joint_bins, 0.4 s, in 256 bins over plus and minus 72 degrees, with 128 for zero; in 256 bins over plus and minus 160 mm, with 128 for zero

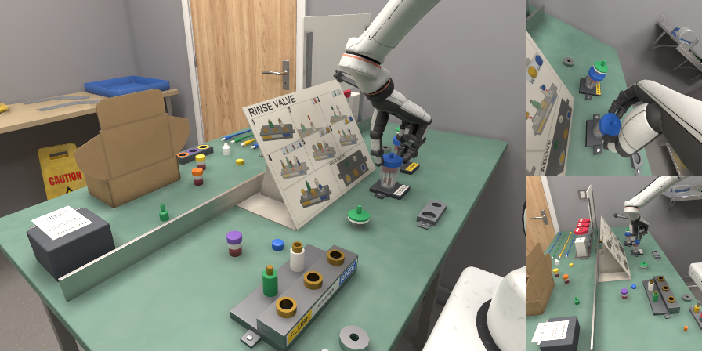R joints 34 19 107 -63 69 92, 437 -409 99, 1 0 -100, -48 -87 0, 50, tips 22 30 177, 33 102 178, 9 101 177, -15 61 79, -31 60 72. Torso joints 515. Base. Camera 129 447 452, 60 -68 -42, -76 -65 -3

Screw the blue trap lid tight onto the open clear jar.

132 155 87 132 193 148 66 128 128 128 128 128 128 128 128 128 128 128 128 128 128 128 128 128 128 128
